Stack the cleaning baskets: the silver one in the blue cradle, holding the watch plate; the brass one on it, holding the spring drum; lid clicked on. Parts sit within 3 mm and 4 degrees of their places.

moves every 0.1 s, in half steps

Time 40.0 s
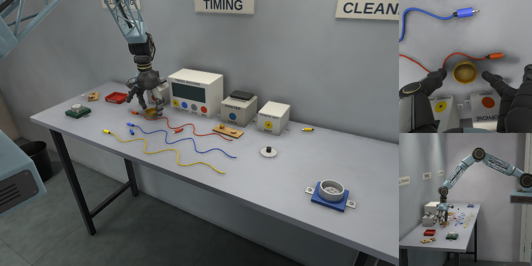C530 R440633537500600500426500568080t500445676i530624657m500548678r470625657e430483454

R500508500t500504500m500495500
R500508500t500505500m500495500
R500508500t500505500m500495500
R500506500t500505500m500495500
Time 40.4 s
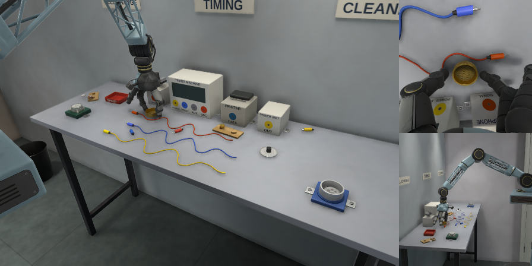C530 R440634537500600500426500568069t500450676i530624657m500543678r470625657e430484454

R499504498t500505500m500495500
Rt500505500m500495500
Rt500505500m500495500
Rt500505500m500495500
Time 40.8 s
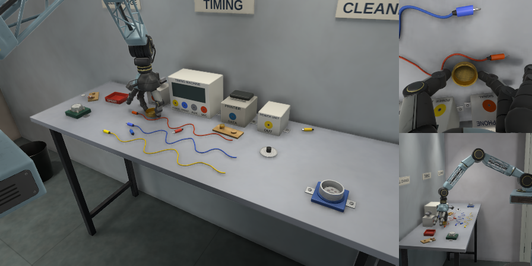C530 R440635537500600500426500568059t500455676i530624657m500537678r470625657e430484455

Rt500505500m500495500
Rt500501500m500499500
Rt500503499i500499501m500495499r500498502
Rt500506499i500494505m500490498r500493506
Rt500508498i500493506m500487496
Ri500492506m500488497r500493506
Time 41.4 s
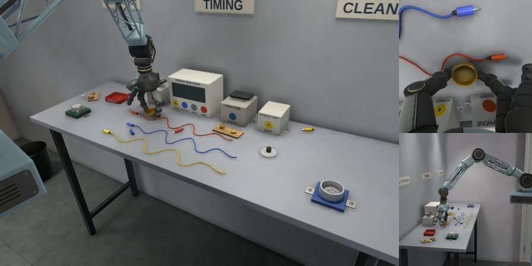C530 R440635537500600500426500568055t500457676i530620660m500535678r470620661e430484455

R500498500t500509498i500492506m500487497r500492506
R500490500i500492506r500492506
R502480499t500509499i500492505r500492506
R504462498i500492505r500492505
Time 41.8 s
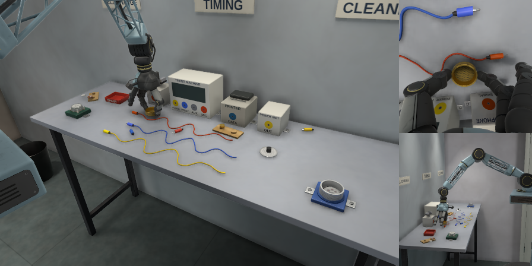C530 R440633537500600500426500568054t500457676i530611667m500535678r470612668e430483454

R506446495i500492505r500492505
R521430479i500492505r500495503
R539428460i500492505r500495503e511444456
R561448442i500492504r500496502
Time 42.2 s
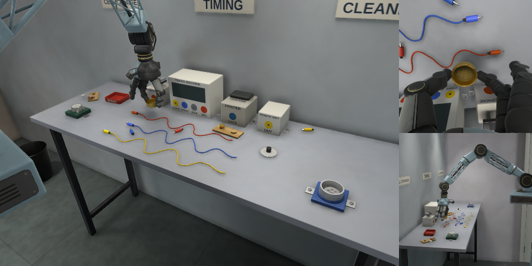C530 R444620533500600501426500568054t500457676i530602673m500535678r470604672e431473447

R575476429
R585496420
R584500418i500497501r500497501
R582498419
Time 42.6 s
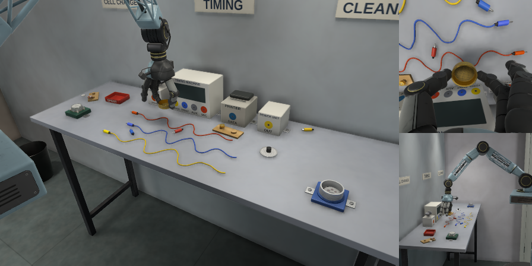C530 R460617517500600501426499568054t500457676i530596676m500535678r470600674e440467436

R583500421r500496501
R585500420r500496502
R582500419
R582500419497500499500
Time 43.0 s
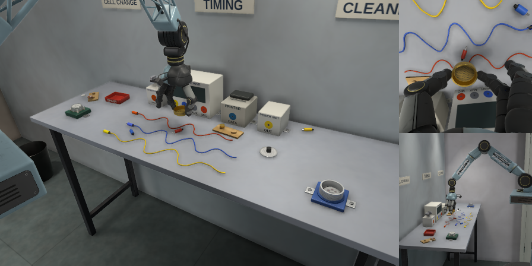C530 R478617501500600501426499568054t500457676i530594676m500535678r470596676e449464426

R583498421
R583500421
R583498421
R584500418
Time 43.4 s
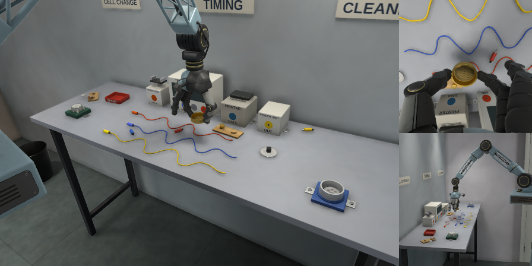C530 R495617484500600500426500567054t500457676i530594676m500535678r470595677e458462415

R582500419
R582500419
R583500421
R585500420
